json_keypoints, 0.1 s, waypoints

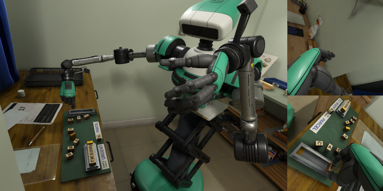R 536 -432 831, -8 -19 -98, 33 92 -20, 11, tips 15 28 124, 16 64 125, 6 45 62, -10 43 55, -22 42 50. L 569 236 1246, 72 -64 -26, -59 -77 25, 96, tips 15 12 123, 21 -106 124, 4 -106 125, -13 -107 122, -28 -104 102. Base. Camera 825 443 1364, -62 -65 -45, -76 64 12
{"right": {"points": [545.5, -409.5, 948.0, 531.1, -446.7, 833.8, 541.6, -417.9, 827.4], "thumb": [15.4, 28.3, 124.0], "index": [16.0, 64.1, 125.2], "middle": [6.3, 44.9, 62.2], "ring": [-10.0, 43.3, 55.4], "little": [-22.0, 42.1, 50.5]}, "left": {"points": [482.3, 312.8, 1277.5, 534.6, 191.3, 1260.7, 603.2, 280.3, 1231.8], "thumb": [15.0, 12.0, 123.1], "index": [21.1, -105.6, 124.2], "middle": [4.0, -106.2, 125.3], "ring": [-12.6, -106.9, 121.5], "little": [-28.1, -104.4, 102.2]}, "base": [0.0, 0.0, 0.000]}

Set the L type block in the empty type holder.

{"right": {"points": [549.3, -406.7, 938.7, 536.6, -438.5, 823.3, 543.3, -420.1, 819.2], "thumb": [16.3, 41.0, 120.2], "index": [17.4, 51.6, 121.2], "ring": [-10.1, 43.6, 55.3], "little": [-21.2, 41.1, 51.3]}, "left": {"points": [482.0, 313.0, 1277.3, 534.7, 191.7, 1260.5, 603.0, 280.9, 1231.7]}, "base": [0.4, -0.1, 0.001]}
